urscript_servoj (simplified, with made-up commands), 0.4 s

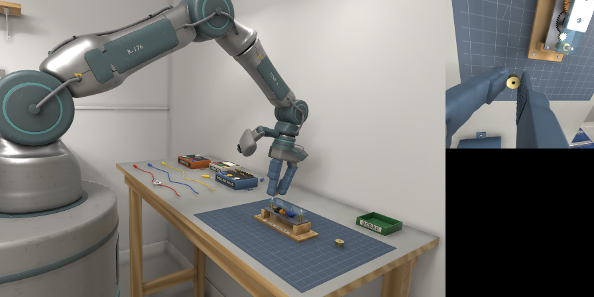R joints -3 53 78 2 60 -82, 644 34 58, -19 2 -98, -98 10 19, 18. Torso joints 243. Base. Camera 35 -644 344, 52 84 -17, 85 -52 4
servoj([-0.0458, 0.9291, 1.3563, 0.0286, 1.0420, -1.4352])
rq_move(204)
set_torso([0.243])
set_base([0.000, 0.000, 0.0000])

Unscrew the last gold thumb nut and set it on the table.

servoj([-0.0296, 0.9851, 1.3530, 0.1716, 0.9333, -0.8476])
rq_move(254)
